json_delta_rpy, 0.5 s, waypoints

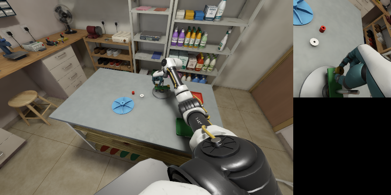R 568 -475 932, 1 -3 -100, 89 46 0, 8, tips 16 31 124, 16 63 126, 7 45 63, -10 43 56, -22 42 51. Base. Head -33 45. Camera 75 -50 1460, 57 -38 -73, -54 -84 1

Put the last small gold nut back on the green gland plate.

{"arm": {"position": {"x": 0.1, "y": -0.1, "z": -9.5}, "rotation": {"roll": -0.2, "pitch": -0.3, "yaw": 0.0}, "grip": 0.00, "thumb": {"thumb_x": 1.0, "thumb_y": 13.0, "thumb_z": -4.0}, "index": {"index_x": 1.5, "index_y": -12.6, "index_z": -3.9}, "middle": {"middle_x": 0.0, "middle_y": -0.5, "middle_z": 0.3}, "ring": {"ring_x": -0.1, "ring_y": 0.6, "ring_z": -0.1}, "little": {"little_x": 0.4, "little_y": 0.0, "little_z": 0.0}}, "base": {"forward": -0.1, "left": 0.0, "turn_left": 0.0}}
